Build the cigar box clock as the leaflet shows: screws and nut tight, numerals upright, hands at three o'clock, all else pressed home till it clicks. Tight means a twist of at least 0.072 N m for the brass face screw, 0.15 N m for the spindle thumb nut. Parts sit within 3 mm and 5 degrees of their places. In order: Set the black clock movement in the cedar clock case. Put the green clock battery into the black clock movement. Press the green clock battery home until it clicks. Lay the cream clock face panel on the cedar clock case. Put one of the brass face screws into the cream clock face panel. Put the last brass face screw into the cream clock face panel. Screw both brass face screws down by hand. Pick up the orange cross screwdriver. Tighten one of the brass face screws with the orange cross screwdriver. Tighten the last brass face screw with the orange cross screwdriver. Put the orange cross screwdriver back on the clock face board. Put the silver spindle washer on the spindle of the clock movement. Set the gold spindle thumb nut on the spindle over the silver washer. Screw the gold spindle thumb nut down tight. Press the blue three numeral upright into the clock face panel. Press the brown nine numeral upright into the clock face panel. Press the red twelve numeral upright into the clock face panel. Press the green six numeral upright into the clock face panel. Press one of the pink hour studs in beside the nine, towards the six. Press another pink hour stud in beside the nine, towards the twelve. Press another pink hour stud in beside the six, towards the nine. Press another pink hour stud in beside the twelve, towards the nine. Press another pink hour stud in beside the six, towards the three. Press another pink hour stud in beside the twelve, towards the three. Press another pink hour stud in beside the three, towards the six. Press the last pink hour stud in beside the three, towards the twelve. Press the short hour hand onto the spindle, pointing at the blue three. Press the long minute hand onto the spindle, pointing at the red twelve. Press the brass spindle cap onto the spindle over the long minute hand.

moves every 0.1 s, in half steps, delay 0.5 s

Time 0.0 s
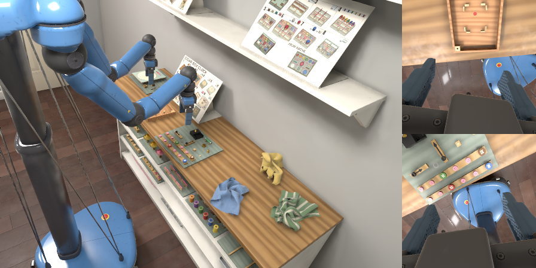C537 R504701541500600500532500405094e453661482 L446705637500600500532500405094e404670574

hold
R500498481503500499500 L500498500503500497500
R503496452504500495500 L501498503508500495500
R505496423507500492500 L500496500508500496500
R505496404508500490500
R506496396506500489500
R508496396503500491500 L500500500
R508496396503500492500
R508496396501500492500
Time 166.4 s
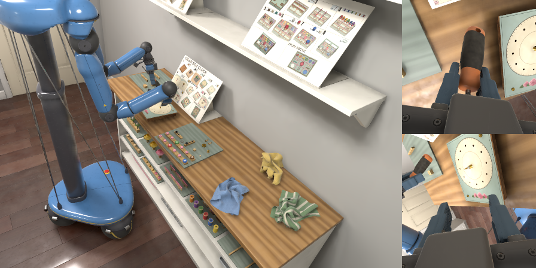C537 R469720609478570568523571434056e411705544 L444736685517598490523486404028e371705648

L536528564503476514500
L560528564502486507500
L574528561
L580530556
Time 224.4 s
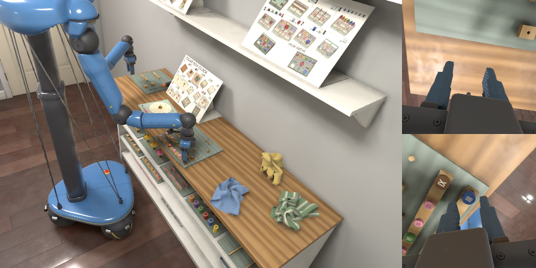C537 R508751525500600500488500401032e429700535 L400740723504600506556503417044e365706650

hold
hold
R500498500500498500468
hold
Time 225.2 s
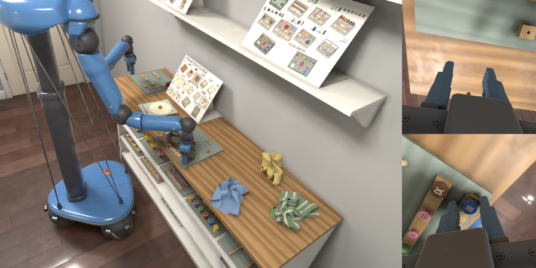C537 R508758525500600500489500401032e429700535 L400740723504600506556503417044e365706650

R497454508500502500500
R483456541500504500500
R471472575500504500500
R464488593500504500500
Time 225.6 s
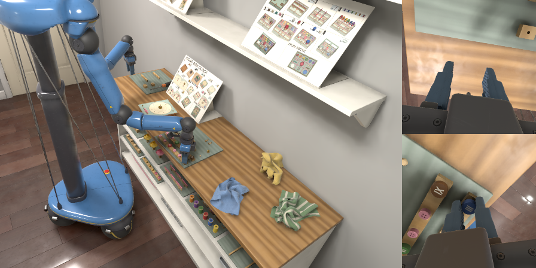C537 R508757525500600500489500401020e429700535 L400740723504600506556503417044e365706650

R462496599500506500500
R461500601
R462502599502504501500
R463502597502504501500
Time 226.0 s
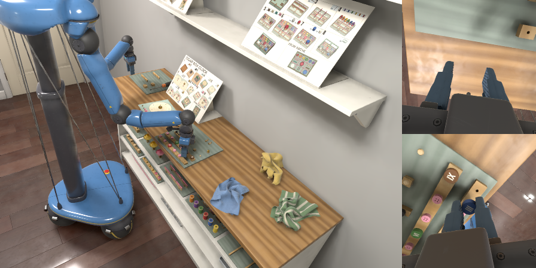C537 R505749534500600500487500401020e426701538 L400740723504600506556503417044e365706650

R463500597502504501500
R462500599502506501500
R462502599
R462502599502504501500
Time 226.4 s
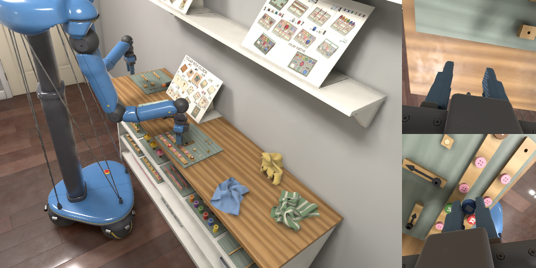C537 R497749556501600499483499401020e419703543 L400740723504600506556503417044e365706650

R462500599502504501500
R464500600502504501500
R464500600502504501500
R464500600502506501500
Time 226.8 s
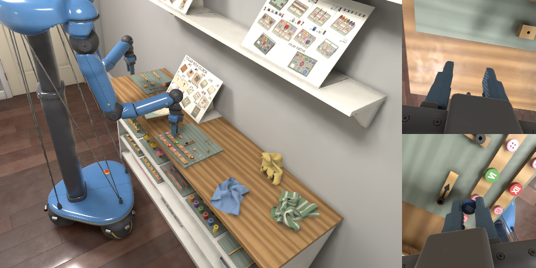C537 R487749580501600499480500402020e415704547 L400740723504600506556503417044e365706650

R462500599
R462500599500504500500
R465502596500504500500
R473510575502504501500
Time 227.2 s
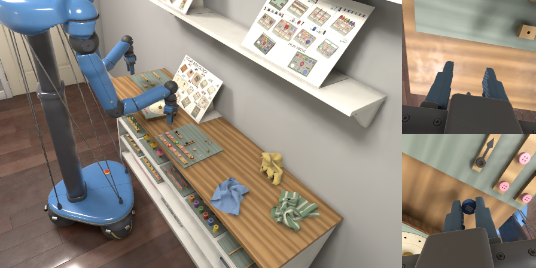C537 R479749603500600500476500403020e416703553 L400740723504600506556503417044e365706650

R480518550
R491514524
hold
R501500498
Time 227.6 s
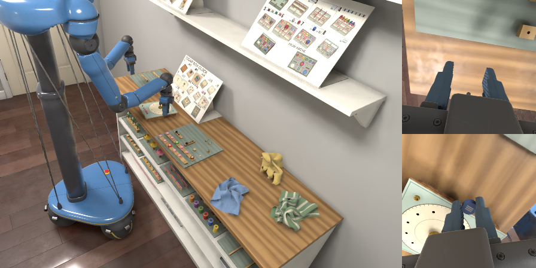C537 R472749622501600499473499404020e418700563 L400740723504600506556503417044e365706650

hold
hold
hold
R500508500500504500500
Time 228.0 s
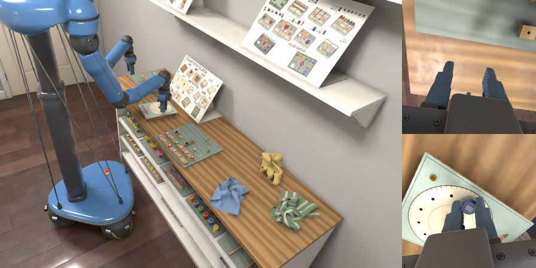C537 R469752628500600500472500404020e418699567 L400740723504600506556503417044e365706650

R500516500500506500500
R500518500
R500514500
R500510500
R500508500
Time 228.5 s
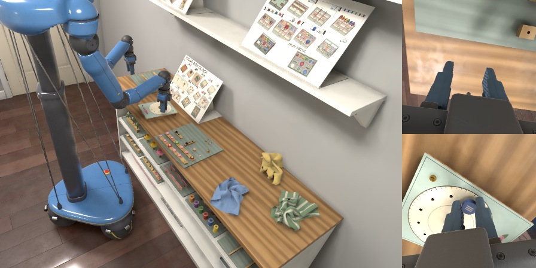C537 R469752628500600500472500404020e418699566 L400740723504600506556503417044e365706650

R500500500
R500492500
hold
hold
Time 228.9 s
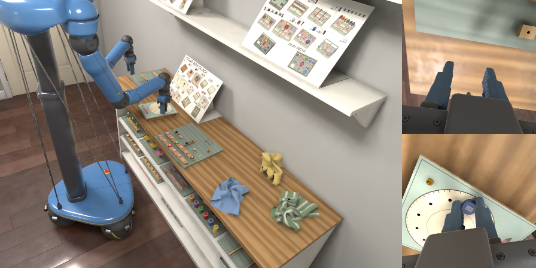C537 R469755628500600500469500405020e418699566 L399740723504600506556503417044e365705650

R498494499
hold
hold
hold
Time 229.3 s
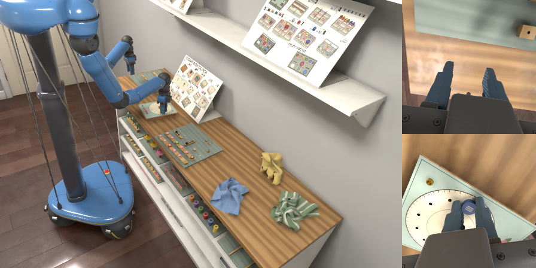C537 R469755628500600500470500405020e418699566 L400740723504600506556503417044e365706650

R500504500
R500506500500500500514
R500504500500500500508
hold
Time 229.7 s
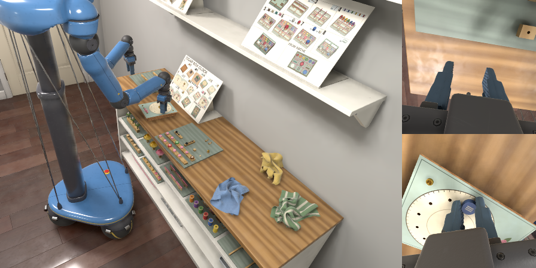C537 R469754628500600500470500405020e418699566 L400740723504600506556503417044e365706650

hold
R501496498
R507482488
R515470469500498500504
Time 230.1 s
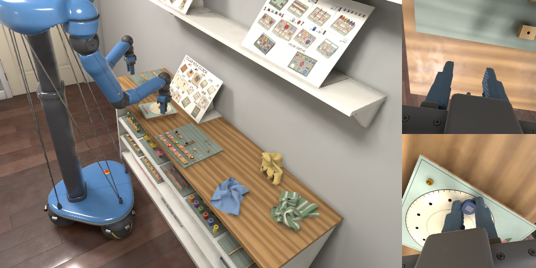C537 R469755628500600500470500405020e418699566 L400740723504600506556503417044e365705650

R528478440500496500500
R541492415500494500500
R547498404500494500500
R548500403500494500500
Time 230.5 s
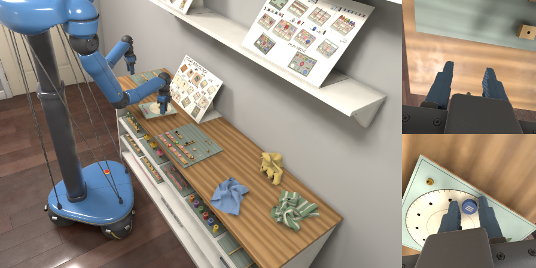C537 R469754628500600500470500405028e418699566 L400740723504600506556503417044e365706650

R550502403
R550500403498496499500
R548500403498494499500
R547500404498494499500
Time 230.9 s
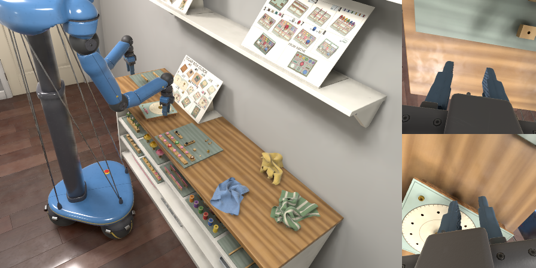C537 R478750611500600500473500404032e418701558 L400740723504600506556503417044e365706650

R549500405498494499500
R549500405498494499500
R548500403500496500500
R550498403500496500500
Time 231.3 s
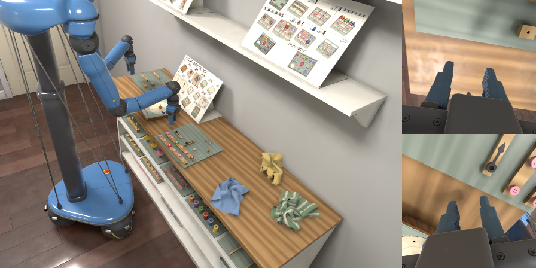C537 R489750589500600501477501403032e419702551 L400740723504600506556503417044e365705650

R550498403498494499500
R547500404498494499500
R549500405498494499500
R549500407498496499500
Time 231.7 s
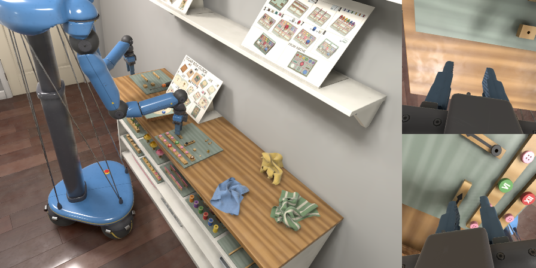C537 R498751570500600500481500402032e423702547 L400740723504600506556503417044e365706650

R540502419498496499500
R531504439
R518502468498498499500
R505500491
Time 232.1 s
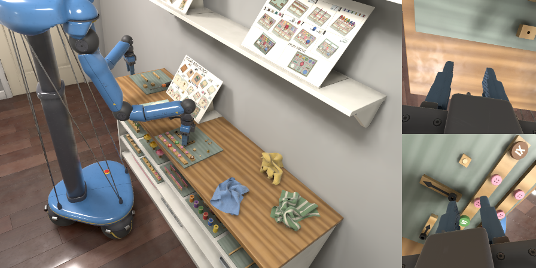C537 R511751546500600501486500401032e431699541 L400740723504600506556503417044e365706650

hold
hold
R500514500
R500530500503500499500
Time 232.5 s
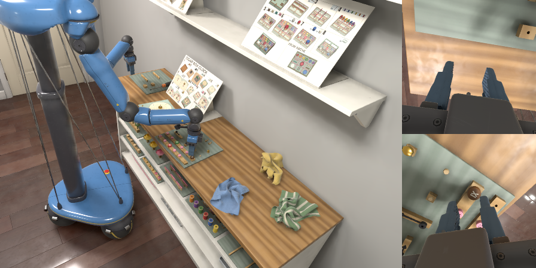C537 R517751533500600500488500401032e438696537 L400740723504600506556503417044e365706650

R500530500
R500522500500500500500
R500512500
hold
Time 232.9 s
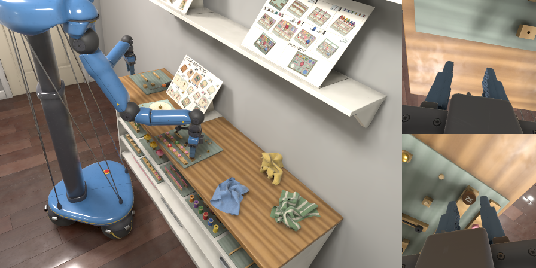C537 R518753533500600499488500401032e438696537 L399740723504600506556503417044e365705650

hold
R498500499500500500468
hold
R500498500
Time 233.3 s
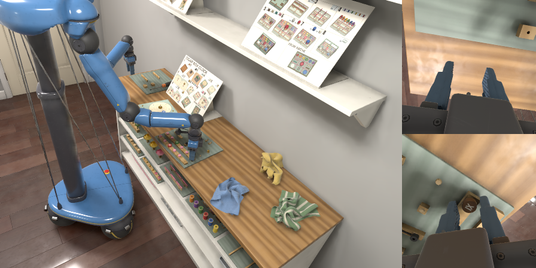C537 R518758533500600500488500401032e438696537 L400740723504600506556503417044e365706650

hold
hold
hold
R500496500
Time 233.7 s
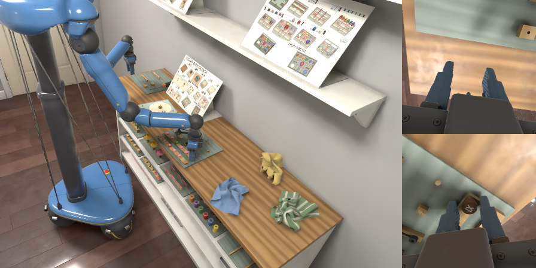C537 R518758533500600500488500401023e438696537 L400740723504600506556503417044e365706650

R500474500
R499450504
R488436521500502500500
R476434542500504500500
R465458568500504500500
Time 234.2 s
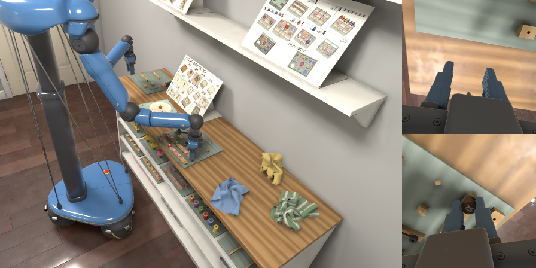C537 R518757533500600500488500401020e438696537 L400740723504600506556503417044e365706650

R456486586499504502500
R453498594499504502500
R451500595502504501500
R451502595
